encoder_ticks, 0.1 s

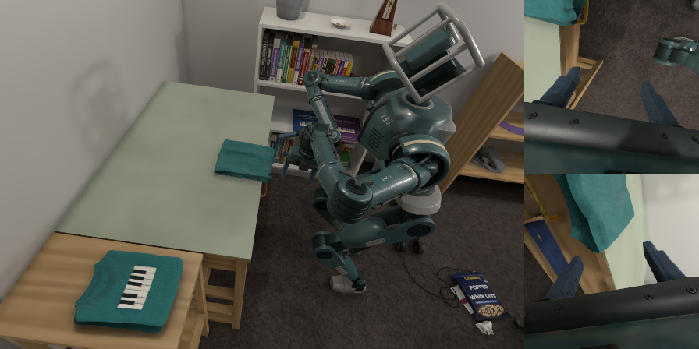R joints 79 26 -120 133 -4 -105 26, 424 -82 48, 94 0 -35, 35 0 94, 85. L joints 102 45 -100 128 88 -83 -8, 371 144 93, 14 0 -99, -99 0 -14, 85. Torso joints 228. Base. Camera 474 894 826, 2 -71 -71, -99 -12 9
2952,2340,684,3556,2002,850,2343,85,3212,2562,911,3501,3052,1105,1962,85,228,0,0,2048

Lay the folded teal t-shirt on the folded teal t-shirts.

2945,2334,675,3547,1983,846,2349,85,3207,2550,905,3499,2994,1118,1981,85,228,0,0,2048
